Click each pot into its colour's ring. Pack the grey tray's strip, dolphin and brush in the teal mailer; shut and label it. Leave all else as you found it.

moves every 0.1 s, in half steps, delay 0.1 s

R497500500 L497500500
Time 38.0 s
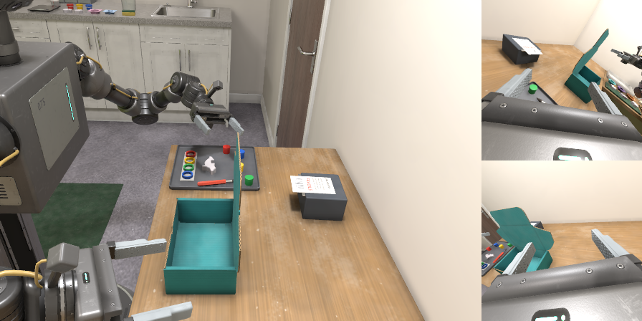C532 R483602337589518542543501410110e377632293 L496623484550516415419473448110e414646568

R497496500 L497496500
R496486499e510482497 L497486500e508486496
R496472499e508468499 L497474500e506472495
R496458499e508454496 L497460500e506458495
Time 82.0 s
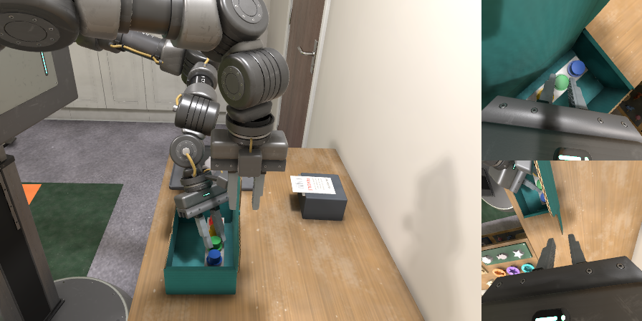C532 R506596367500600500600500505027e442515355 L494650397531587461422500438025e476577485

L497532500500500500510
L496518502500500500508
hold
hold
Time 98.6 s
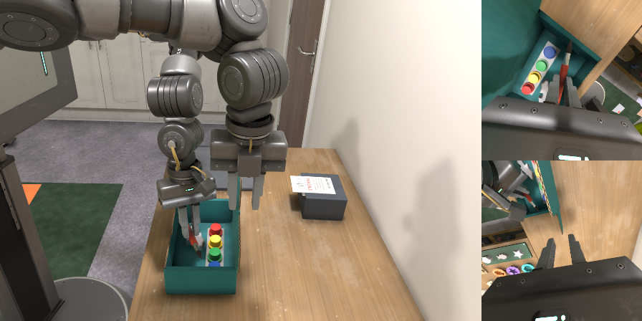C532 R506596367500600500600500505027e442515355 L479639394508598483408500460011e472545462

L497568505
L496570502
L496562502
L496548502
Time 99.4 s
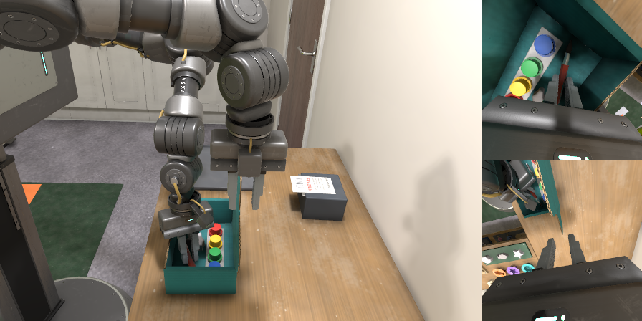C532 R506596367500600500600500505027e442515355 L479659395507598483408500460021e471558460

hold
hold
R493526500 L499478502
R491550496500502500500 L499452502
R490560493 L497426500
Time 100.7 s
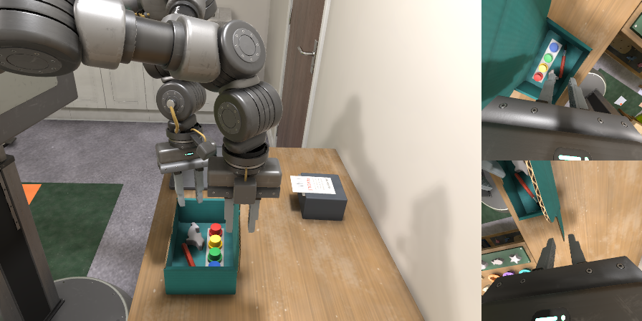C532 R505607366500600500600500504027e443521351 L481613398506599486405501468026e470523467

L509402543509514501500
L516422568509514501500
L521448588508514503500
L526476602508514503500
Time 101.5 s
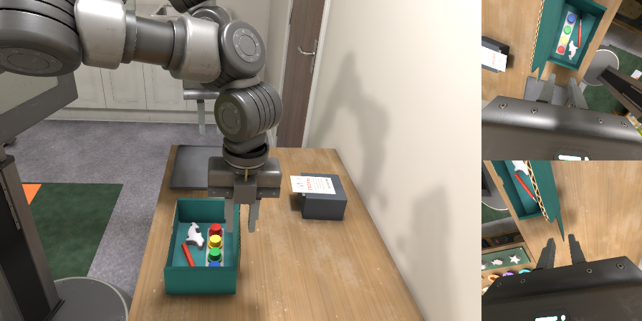C532 R505607367500600500600500504027e443521351 L491594430502600495401501488026e470510493

L559558541507512500500
L543560526504510501500
L524550522504506501500
L507528515503504500500
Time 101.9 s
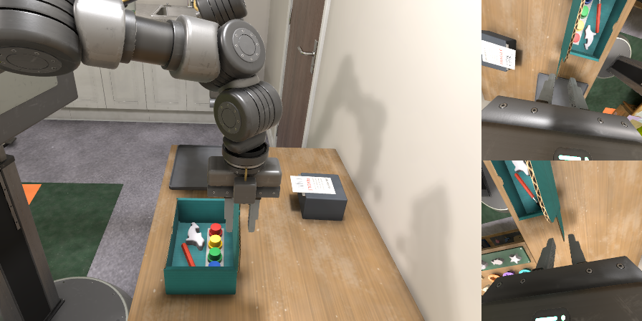C532 R505607366500600500600500504027e443521350 L502605439500600500400500496026e473516493

hold
hold
hold
hold
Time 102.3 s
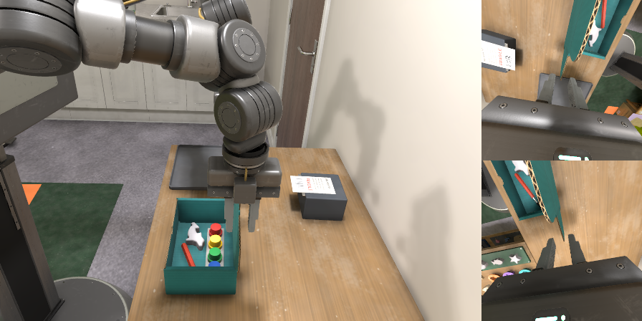C532 R505607367500600500600500504027e443521351 L503607440500600500400500497026e473517493

L497502500
R496502499 L496502502
R496500499 L496502502
hold
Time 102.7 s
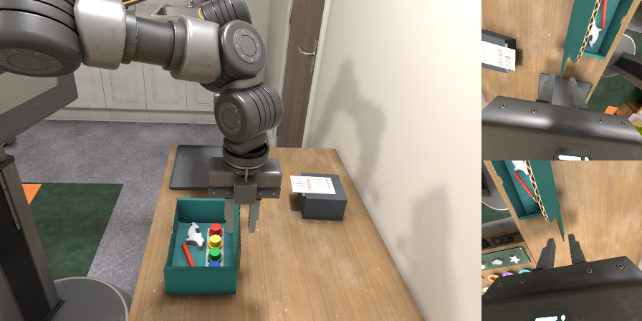C532 R505607366500600500600500504027e443521351 L503607440500600500400500497026e473517493

hold
hold
R496522502500502500500 L496522502
R495540504 L497542505
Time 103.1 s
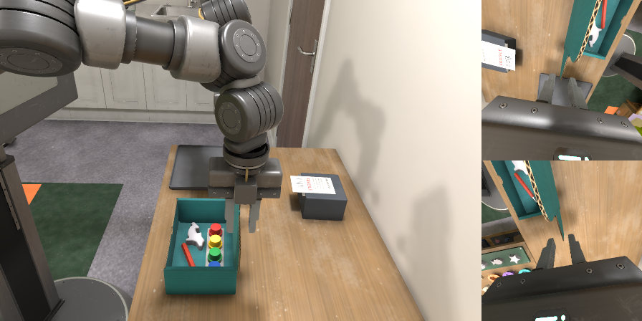C532 R505608366500600500600500503027e444522351 L503608440500600500400500497026e474518493

R495548504500502500500 L498550503
R496540502 L499542502
R496526499 L497526500
hold
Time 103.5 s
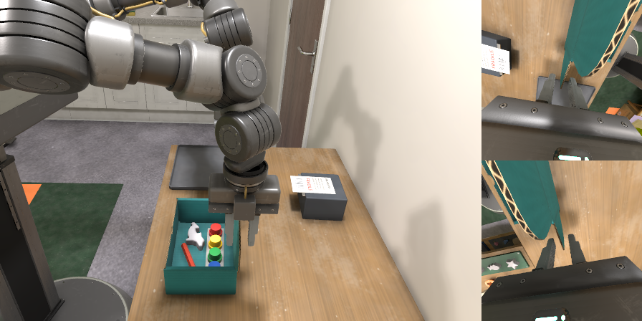C532 R506616367500600500600500503027e445527350 L503617440500600501400500497026e476523492

hold
R492500501498500499496 L494500501500500500496
R494502501
R496502499500500500496
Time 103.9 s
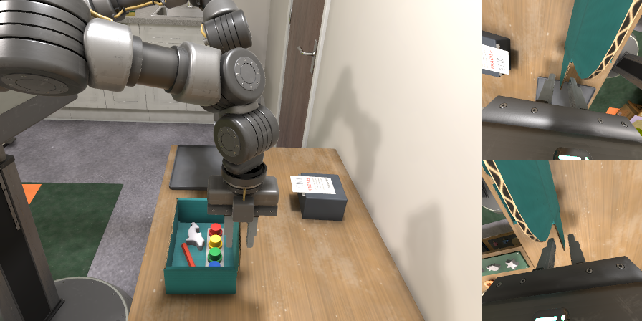C532 R505616367500600500600500503023e445527350 L503616440500600501400500497022e476523492

R496502499500500500496 L497500500500500500496
hold
R494500501500500500496 L496500502498500499496
hold
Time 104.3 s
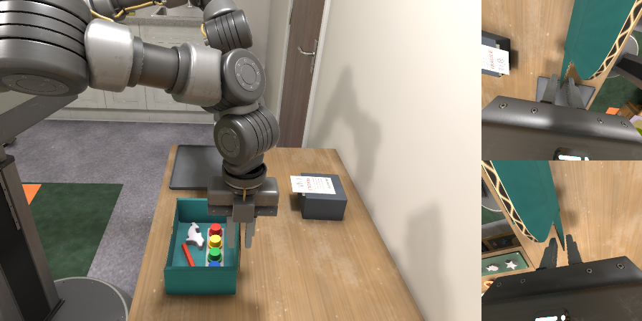C532 R505616367500600500600500503015e445527350 L503616440500600500400500497014e476523493

R496502502500500500496 L496502502500500500496
L497502500
R496502499500500500497 L497502500500500500497
hold
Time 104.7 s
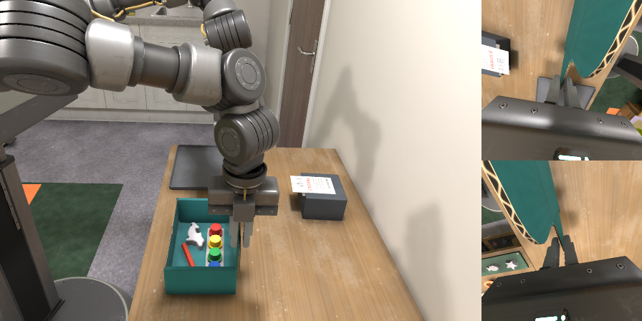C532 R505616367500600500600500503005e445527350 L503616440500600500400500497005e476523493

R494500501500502500497 L497500500500500500497
R494500501
R494502501500500500500
hold
hold
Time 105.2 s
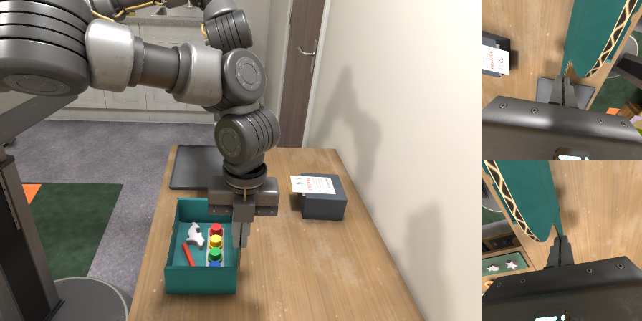C532 R505616367500600500600500502002e445527350 L503616440500600500400500497002e476523493

R494500501500500500506 L494500501500500500506
L494500501500498500500
R492500501500508500500 L493500500500492500500
R487502501500518500500 L491502499500482500500
R484502501498528499500 L487502498500472500500
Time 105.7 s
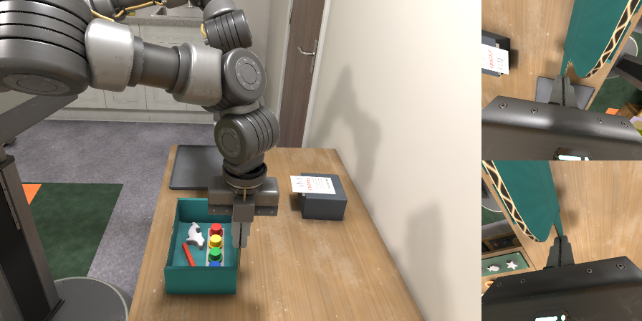C532 R505616367500600500600500498002e445527349 L503616440500600500400500493002e476523493

R483500503498534499500 L484500498503466500500
R480500503500538500500 L482500497503464500500
R479500505499540502500 L481500496502462501500
R478502507499540502500 L480502493502460501500
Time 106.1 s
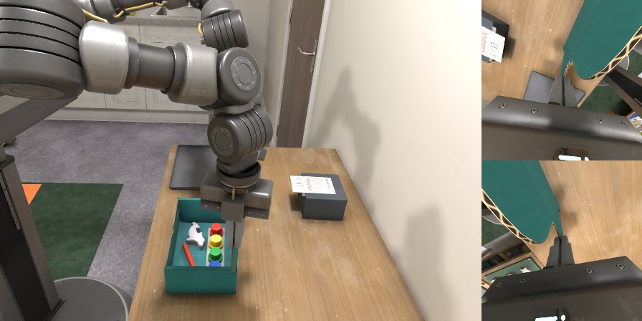C532 R502616367500600499597500474002e444528346 L500616440500600501405500470002e476525494

R480502508497538500500 L482502495502460501500
R481500509497538500500 L483500493502462501500
R481502509499538502500 L483500493502462501500
R483502510499538502500 L483502490502462501500e497498476
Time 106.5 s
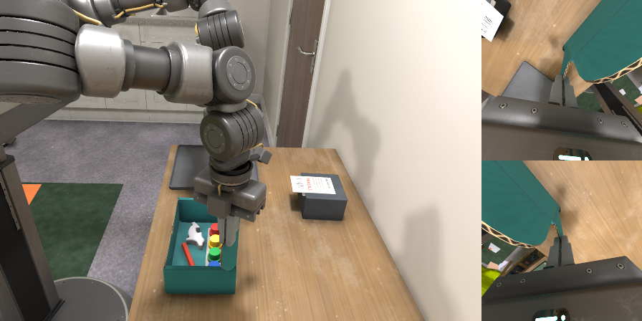C532 R499616368499600498586500448002e444529344 L497616439499600501417500444002e477527493

R483502510499538502500e505502513 L485502490502462501500e496492475
R483502510499540502500e506500516 L485502490502462501500e497500476
R485502511499538502500e506500519 L486502488502462501500
R485502514497538500500e506500519 L486502488500462503500
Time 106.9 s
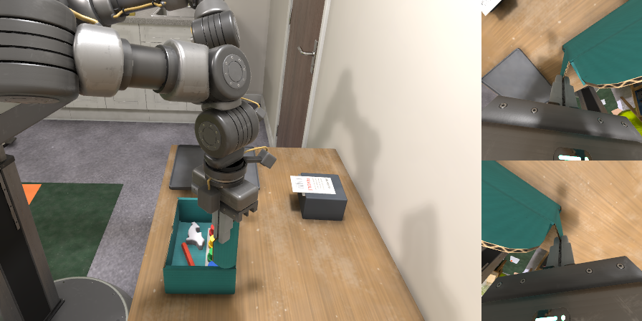C532 R497616370498600499568500427002e443528344 L495616436499600501436500423002e476525491

R485502514497538500500 L486502488500462503500e499506480
R485502514500538500500 L486502488500462500500e496496478
R484504516500536497500 L485504487501462498500
R482506515501536496500e501506498 L485506487501462496500
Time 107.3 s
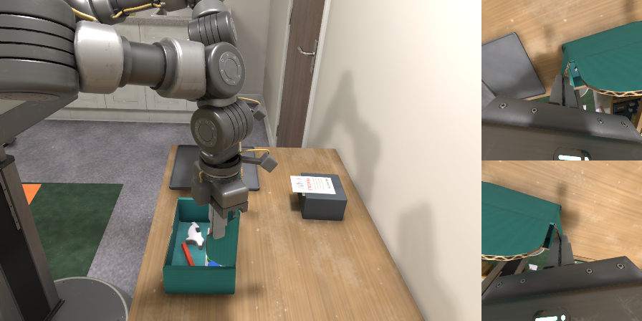C532 R494616373498600498545499411002e443528343 L493616434498600501459500409002e476524489

R482508515503536492500e499500494 L483506486500464493500
R480510515502536490500 L482510487498464489500
R480512515504536488500 L480512486496466488500
R476514513505534486500 L479514488496466485500
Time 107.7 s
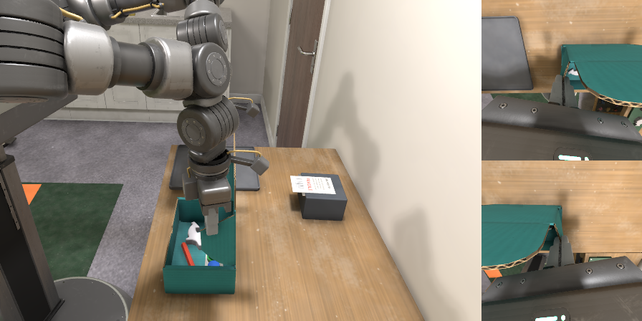C532 R491617376506600499520498402002e441528338 L490617431506600500485501401002e476526487

R475518512504530483500 L476518488495470482500e497504476
R471526509505522476500 L473524493497478476500e490492461
R469532505505512469500 L469530495499486470500e491498454
R469536503503506465500e487544456 L470534498500492466500e490510444
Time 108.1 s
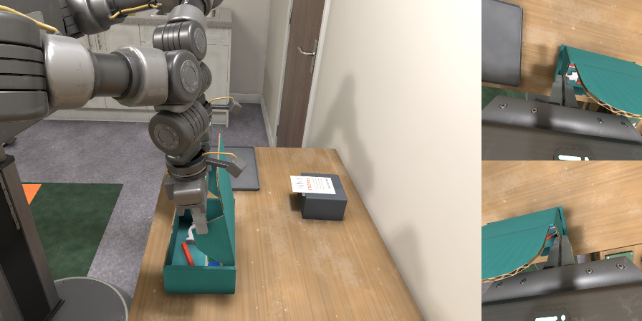C532 R486620378522598500500500400002e438531329 L485620428522598500504499400002e474524480

R473538500503502465500 L474536499501498464500e483510427
R476538500501500464500 L476536500501500464500e475510414
R478538499501498467500 L479536502501500467500e468518406
R483532500501498474500 L482530502500500473500e472528422
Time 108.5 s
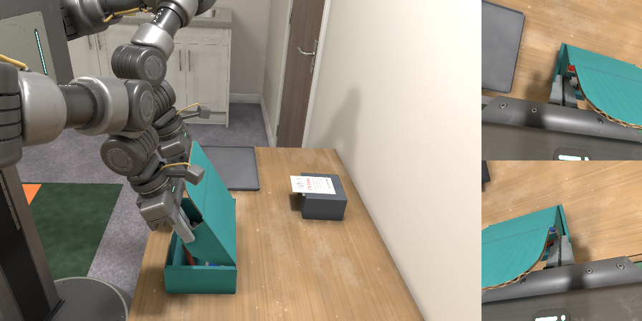C532 R481627378548588501499502400002e436540323 L480627428548588501506498400002e468526462

R487524501500500483500 L487522501501500481500
R492516501499500492500 L492512501500500490500
L494506501
R496506502499500502500
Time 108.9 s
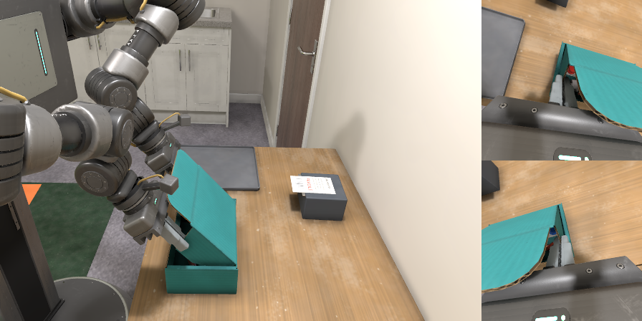C532 R479630378559581502500502400002e436544322 L478631428559581501505498400002e465529453

hold
hold
L497502500500500503524
hold
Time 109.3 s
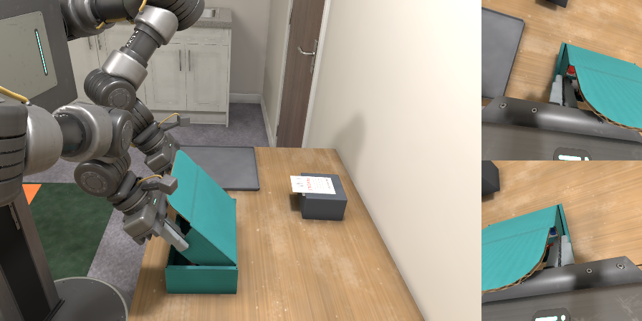C532 R479630378559581502499502400002e436544322 L478631428559581501505498400002e465529453

hold
hold
hold
hold
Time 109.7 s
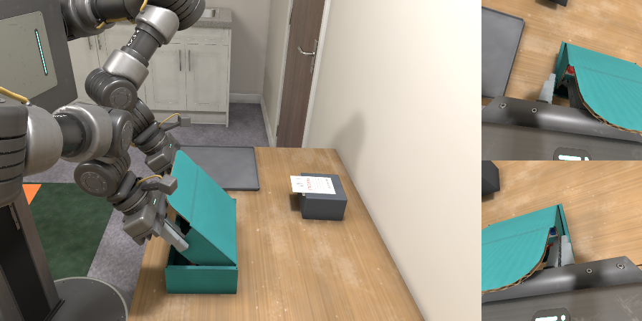C532 R479630378559581502499502400002e436544322 L478631428558582501505498400026e465529453

L496498502
L485482504e491478499
L475468512e480452493
L473462538499502502500e492448519
L482466563497508505500e525468569
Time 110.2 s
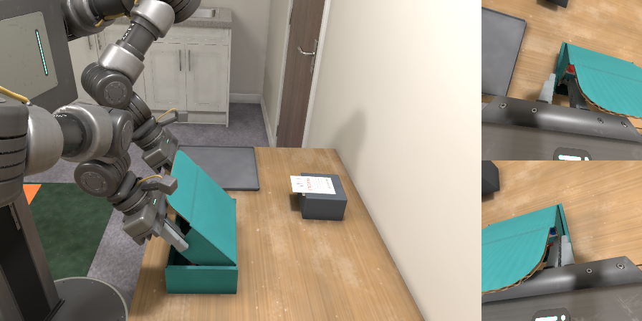C532 R479630378559581502499502400002e436544322 L475626429558582501505498400026e462520453

L503480576492518511500e563490640
L524496573487528518500e577510703
L534502566486532520500e569530749
L539502559486534520500e541552771
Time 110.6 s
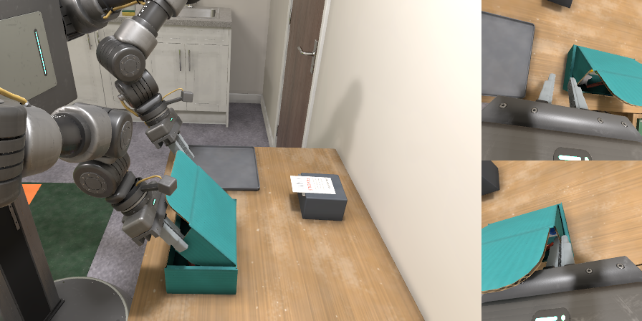C532 R479630378559581502499502400002e436544322 L477622444549586488491491401026e474520488

L542504554485534521500e506566759
L553506547481538521500
L569510534476544520500
L585514518472548519500
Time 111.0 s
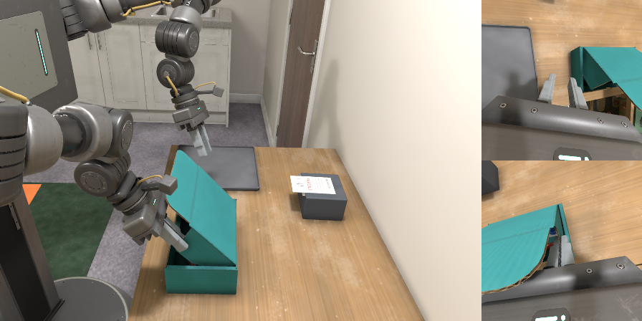C532 R479630378559581501499502400002e436544322 L487623454530590467468477408026e471534536

L593516497469550520500
L588516472467548519540
L571516447465548515540e531548446
L549514427462546512540
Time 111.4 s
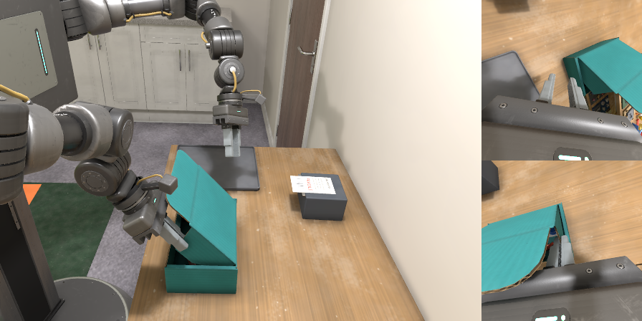C532 R479630378558581501499502400002e436544322 L505626452502582442445453432035e471545540

L532512410460544511540
L520512399459542513540
L511510395459542513536
L500508392461538510500
